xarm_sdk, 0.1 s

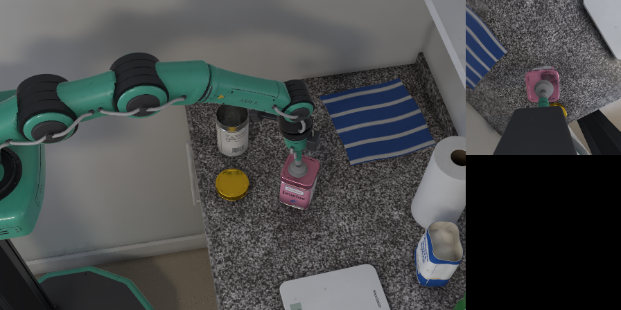R 677 50 1014, 10 1 -99, -51 -86 -6, 0. Camera 410 -731 2327, 8 54 -84, 99 -17 -1
arm.set_servo_cartesian([677.0, 50.2, 1014.4, -176.4, -4.8, -31.3])
arm.set_gripper_position(0)

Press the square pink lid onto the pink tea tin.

arm.set_servo_cartesian([674.8, 49.8, 1006.7, -176.6, -4.7, -31.2])
